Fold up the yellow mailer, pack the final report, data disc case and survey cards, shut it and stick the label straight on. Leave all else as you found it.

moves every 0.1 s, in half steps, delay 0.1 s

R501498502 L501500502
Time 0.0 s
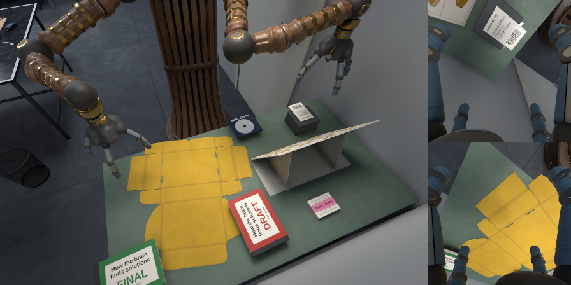C554 R400665364500600500598500518195t500390679i609500679m500609679r391500679e324604435 L613644446500600500402500482195t500610679i610500679m500390679r390500679e515594422

B500497501
B500489504
B501479509
B502468514
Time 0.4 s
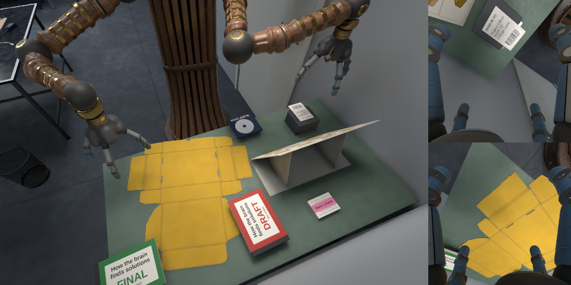C554 R399665363500600500598500519195t500390679i609500679m500609679r391500679e323604435 L612644447500600500402500481195t500610679i610500679m500390679r390500679e514594422

B503459517
B503451520
B503446522
B504442524
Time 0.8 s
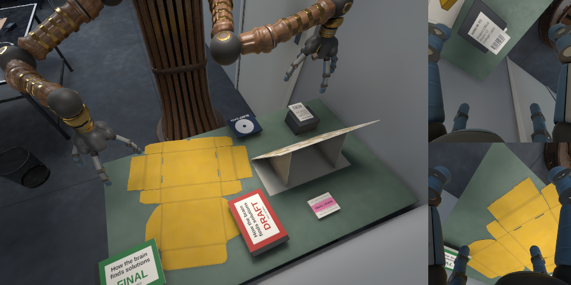C554 R390665355500600500597500524195t500390679i609500679m500609679r391500679e312604424 L598644450500600500403500476195t500610679i610500679m500390679r390500679e503594421

B504441525
B504441525
B504443524
B504447522
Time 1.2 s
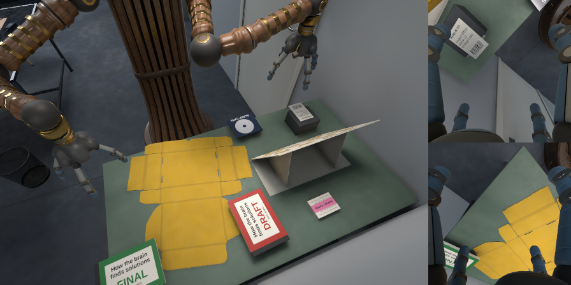C554 R379665344500600500595500532195t500390679i609500679m500609679r391500679e296605406 L579644454500600500405500468195t500610679i610500679m500390679r390500679e487594418

B503453520
B502460517
B501468513
B501478509
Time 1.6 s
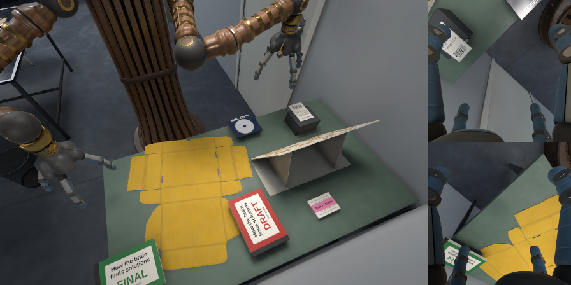C554 R371666334500600500593500537195t500390679i609500679m500609679r391500679e285604391 L565644456500600500407500463195t500610679i610500679m500390679r390500679e475594414

B500489505
hold
hold
hold
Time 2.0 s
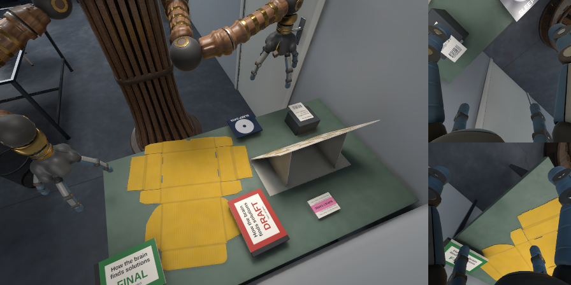C554 R370665333500600500592500538195t500390679i609500679m500609679r391500679e281604387 L562644457500600500408500462195t500610679i610500679m500390679r390500679e471594413

hold
hold
hold
hold
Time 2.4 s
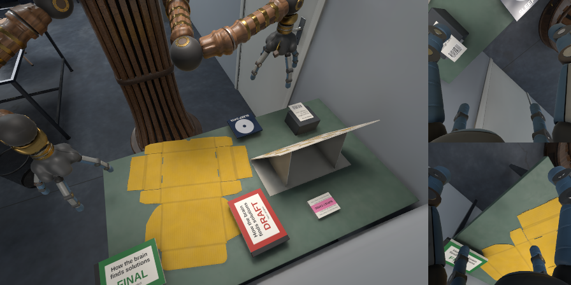C554 R370665333500600500592500538195t500390679i609500679m500609679r391500679e281604387 L562644457500600500408500462195t500610679i610500679m500390679r390500679e471594413

hold
hold
R501494503 L501496503
R501488503e506490496 L501488503e498490499
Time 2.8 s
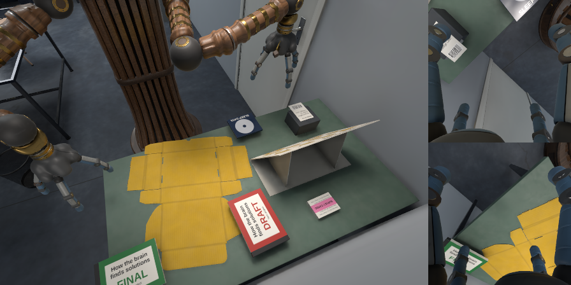C554 R370665333500600500592500538195t500390679i609500679m500609679r391500679e281605387 L562644457500600500408500462195t500610679i610500679m500390679r390500679e471594413

R501476503e506478496 L501478503e498480499
R501466503e506468496 L501468503e497470501
R501458503e506462496 L500460504e497462501
R501450503e506456496 L500452504e500456500
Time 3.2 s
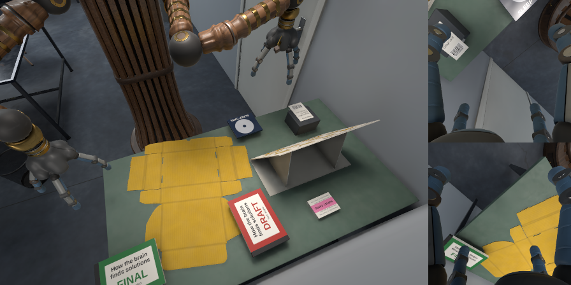C554 R370660332500600500592500538195t500390679i609500679m500609679r391500679e281600387 L562638457500600500408500462195t500610679i610500679m500390679r390500679e471589413

R501444503e504452495 L501448503e500454500
R501446503e504454495 L501450503e500456500
R501454503e506458496 L501456503e500460500
R501456503e506460496 L501458503e500460500
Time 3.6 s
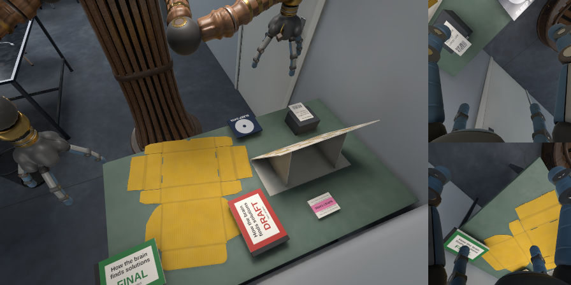C554 R370649332500600500592500538195t500390679i609500679m500609679r391500679e281590387 L562627457500600500408500462195t500610679i610500679m500390679r390500679e471579413

R501458503e506460496 L503460504e500462500
R501458503e506460496 L503460504e500462500
R501460503e506460496 L501462503e498462499
R501460503e506462496 L501462503e497464501
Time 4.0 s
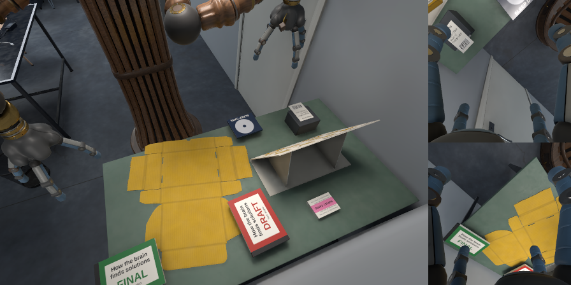C554 R370640332500600500592500538195t500390679i609500679m500609679r391500679e281581387 L562618457500600500408500462195t500610679i610500679m500390679r390500679e471570413

R500458504e506462496 L500460504e497462501
R500456504e506460496 L500458504e498460499
R501460503e506462496 L501462503e498462499
R501460503e506462496 L501462503e500464500
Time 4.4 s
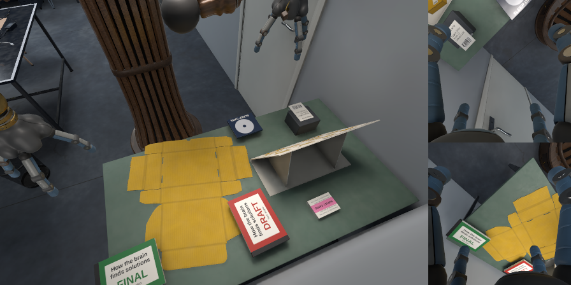C554 R370631333500600500592500538195t500390679i609500679m500609679r391500679e281572387 L562609457500600500408500462195t500610679i610500679m500390679r390500679e471561413

R501460503e506462496 L501462503e500464500
R501460503e506462496 L503462504e500464500
R501460503e506462496 L503462504e500464500
R503460504e506462496 L500462504e497464501
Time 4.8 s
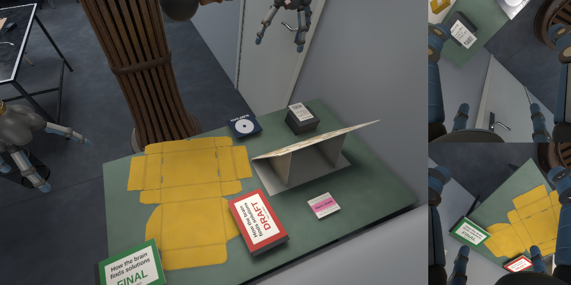C554 R370623332500600500592500538195t500390679i609500679m500609679r391500679e281564387 L562601457500600500408500462195t500610679i610500679m500390679r390500679e471553413

R503458504e506460496 L500460504e497462501
R500460504e506460496 L501462503e497460501
R500468504e505464498 L501470503e497464501
R501478503e508476497 L501480503e497478501
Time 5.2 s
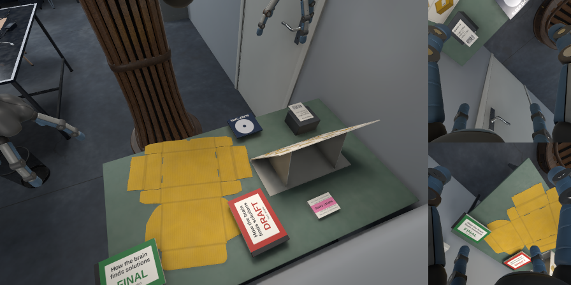C554 R370614332500600500592500538195t500390679i609500679m500609679r391500679e281555387 L562593457500600500408500462195t500610679i610500679m500390679r390500679e471544413

R501488503 Le496494500
L501498503
hold
hold
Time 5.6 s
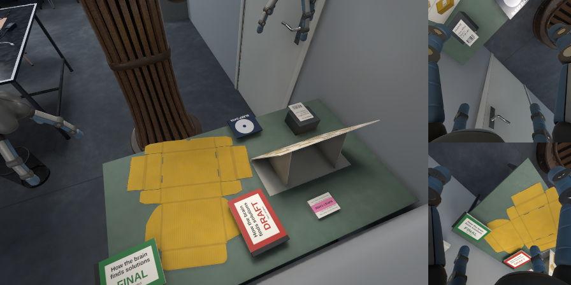C554 R370613332500600500592500538195t500390679i609500679m500609679r391500679e281552387 L562591457500600500408500462195t500610679i610500679m500390679r390500679e470541414

hold
R510508507497504496500t500504500i496500500m500496500r504500500 L488512488497512501500t500495500i495500500m500505500r505500500e477472492
R517520510494510493500t500510500i490500500m500490500r510500500 L475530468495526502500t500490500i490500500m500510500r510500500e455470488
R523528513494514489500t500512500i488500500m500489500r512500500 L461542451493538501500t500489500i488500500m500512500r512500500e442496493
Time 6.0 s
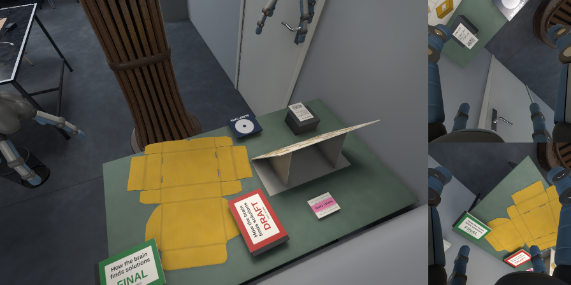C554 R371614333502600499593499536195t500393679i607500679m500607679r393500679e281553388 L560593455499600499405499468194t500607679i607500679m500393679r393500679e469539413

R526532514493516486500t500510500i489500500m500489500r511500500 L454548443491544500500t500491500i489500500m500511500r511500500e437518497
R530538516493518486500t500507500i489500500m500489500r511500500 L449554439488548501500t500493500i489500500m500511500r511500500e434528500
R532538517493518488500t500505500i489500500m500489500r511500500 L450556437488550501500t500495500i489500500m500511500r511500500e441526503
R534538516491518487500t500505500i489500500m500489500r511500500 L452556438490548502500t500495500i489500500m500511500r511500500
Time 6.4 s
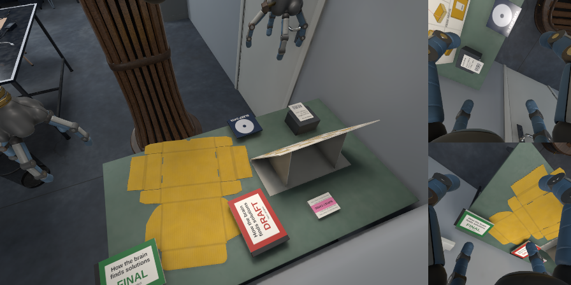C554 R377622335511599494597491524167t500406679i592500679m500592679r408500679e280562392 L549605441498600493400498502167t500595679i592500679m500408679r408500679e456541412

R534540518492518485500t500506500i489500500m500489500r511500500 L452556438490548502500t500494500i489500500m500511500r511500500
R532538517492518485500t500507500i489500500m500489500r511500500 L450556437488550501500t500492500i489500500m500511500r511500500
R532538517492518485500t500508500i489500500m500489500r511500500 L451556435488550503500t500491500i488500500m500512500r512500500
R534538518492516485500t500509500i489500500m500489500r511500500 L450556437489548504500t500491500i488500500m500512500r512500500e460524510
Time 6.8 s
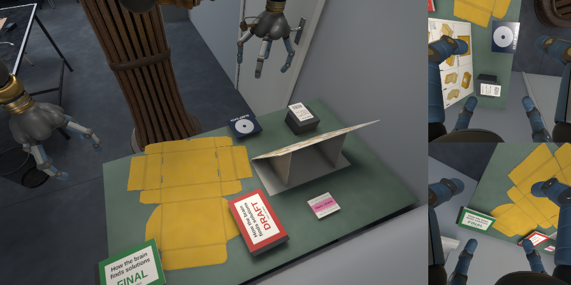C554 R385631338520597486598482511146t500413679i579500679m500579679r421500679e280573398 L538617426493599487408498539145t500586679i579500679m500421679r421500679e443547414

R532538517492516485500t500509500i489500500m500489500r511500500 L450556437490548502500t500491500i488500500m500512500r512500500e464522512
R532540517492518485500t500509500i488500500m500488500r512500500 L451556435488548501500t500491500i488500500m500512500r512500500
R532540517492518485500t500509500i488500500m500488500r512500500 L451556435488550501500t500491500i488500500m500512500r512500500
R532540517493518488500t500509500i488500500m500488500r512500500 L450556437488550501500t500491500i488500500m500512500r512500500
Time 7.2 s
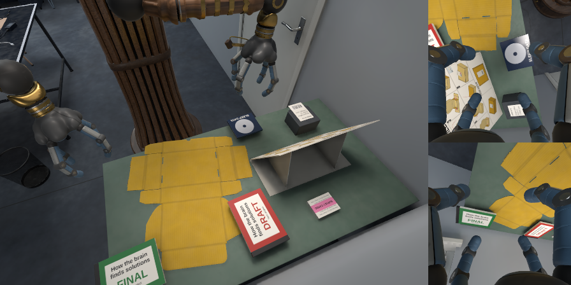C554 R392640341528593477596471500121t500425679i565500679m500566679r435500679e282585407 L527630411486598484428501570120t500575679i565500679m500435679r435500679e434553417

R534538518493518488500t500511500i487500500m500487500r513500500e516548536 L453556436488548503500t500489500i488500500m500512500r512500500e480528515
R534538518492518485500t500512500i487500500m500487500r513500500e518550542 L453556436488548503500t500488500i488500500m500512500r512500500e485526513
R532540517492518485500t500512500i487500500m500487500r513500500 L451554435488548501500t500488500i487500500m500513500r513500500e487528514
R532540517491518487500t500513500i487500500m500487500r513500500 L451556435488548501500t500487500i487500500m500513500r513500500e491532515
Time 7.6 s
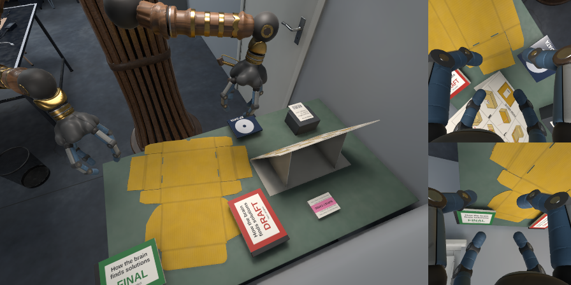C554 R399649343534588468591461489093t500438679i550500679m500551679r450500679e285597416 L516642397478596484459506591092t500561679i550500679m500450679r450500679e429560420

R532538517491518487500t500513500i487500500m500487500r513500500 L451556435488550501500t500487500i487500500m500513500r513500500e498532514
R534540518492518485500t500513499i487500499m500487499r513500499 L451556435488550501500t500487500i487500500m500513500r513500500e500530513
R534540518492518485500t500513499i493500499m500493499r507500499 L451554435488548501500t500487500i494500500m500506500r506500500e506530511
R532540517491518487500t500513500i495500500m500494500r505500500 L451554435488548501500t500487499i495500499m500505499r505500499e512530512
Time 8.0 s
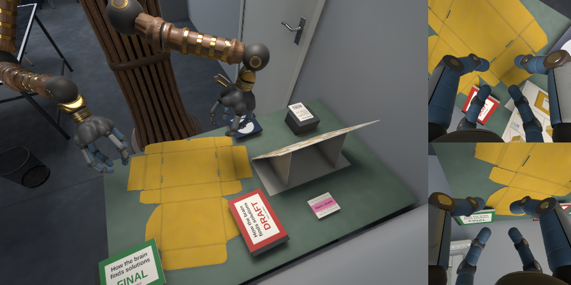C554 R406658346538582458584450479062t500454679i535500679m500536679r465500679e290608428 L504655382471595486496513599061t500545679i535500679m500465679r465500679e427567423

R532540517493518488500t500512500m500497500 L451554435488548501500t500496499i497500499m500503499r503500499e517528510
R534540516493518486500t500502499i493500498m500493498r507500498 L451556435488548501500t500493497i486500495m500514495r514500495e525524507
R534540516492518485500t500510495i480500491m500481491r520500491 L453554434488548501500t500498500i499500500m500501500r501500500e532526506
R530534516493516488500t500502500i496500499m500497499r504500499 L459548441488544501500t500497501e535530510
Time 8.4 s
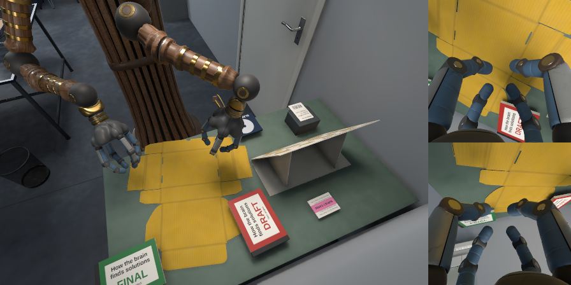C554 R413667348540576448575441471045t500465678i530500678m500530678r470500678e297618441 L492668367465593492532520592043t500535677i527500677m500473677r473500677e430573426

R525530514493514490500t500510497i491500496m500491496r509500496 L464542450488536501500t500499501
R519522511495512491500t500512495i488500493m500487493r512500493 L471532462491528500500t500498499i497500499m500503499r503500499
R515516509496508494500t500497502i509500504m500509504r491500504 L480522473494520499500t500489495i483500492m500517492r517500492
R507508508497504496500i514500506 L491510487496510500500t500499500i498500499m500502499r502500499
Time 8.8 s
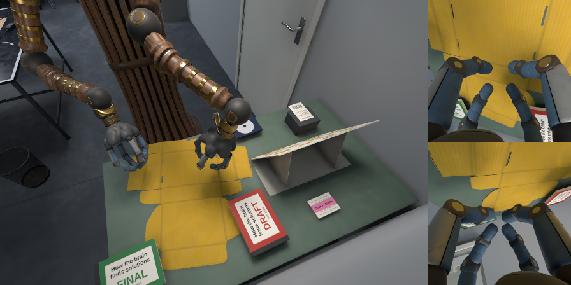C554 R418673350540570441567434467017t500478673i515500671m500515671r485500671e304624451 L484677357463593496555526579042t500533678i529500678m500471678r471500678e437578427

Ri516500507m500516507r484500507 Lt500494498i493500497m500507497r507500497
R501498503 Lt500504503i511500505m500489505r489500505
Lt500503502
hold
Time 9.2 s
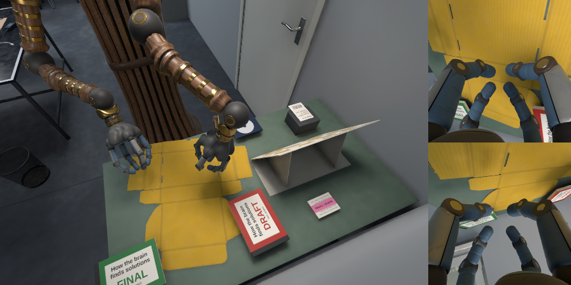C554 R419674351540569440566433467044t500468679i531500679m500531679r469500679e305624452 L484677355462593496557527577035t500529677i526500677m500474677r474500677e438579427

hold
R500498504 L503498504
R500496504
R500496504
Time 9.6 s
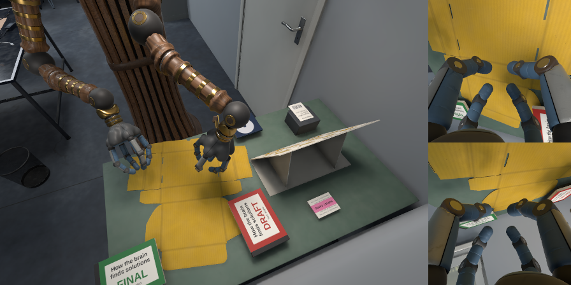C554 R419674351540569440566433467044t500468679i532500679m500532679r468500679e305624452 L484677355462593495557527577044t500532679i531500679m500468679r469500679e438579427

hold
hold
hold
L503498504e509508504
Le511524514
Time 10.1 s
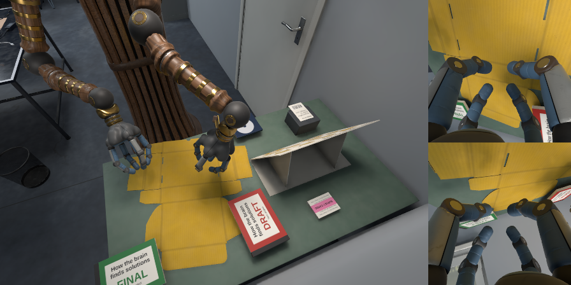C554 R419674351540569440566433467044t500468679i532500679m500532679r468500679e305624452 L484677355462593495557527577044t500532679i532500679m500468679r468500679e438579427

Le517536521
L500498504500500500500e518538524
Le519536525
Le522536524
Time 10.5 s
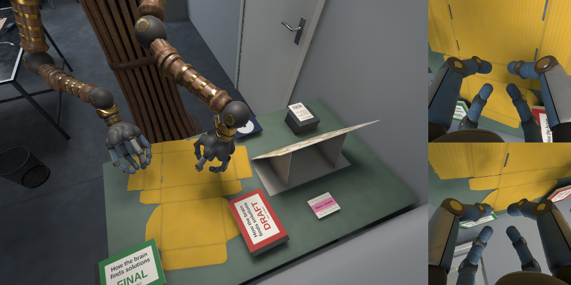C554 R419674351540569440566433467044t500468679i532500679m500532679r468500679e305624452 L484677356463593496557526578044t500532679i532500679m500468679r468500679e440585432

Le525534523
Le527532522
L501498503e529528522
Le530526521
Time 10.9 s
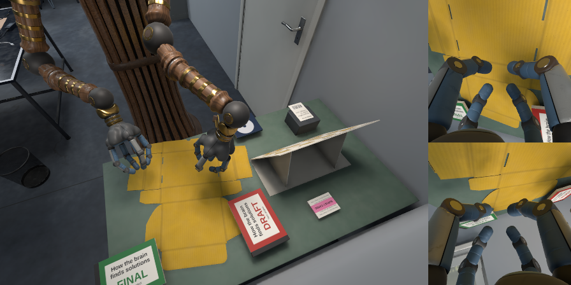C554 R419674351540569440566433467044t500468679i532500679m500532679r468500679e305624452 L484677356463593496557526578044t500532679i532500679m500468679r468500679e443593437

Le531524519
Le531524519
Le532522517
Le534518518
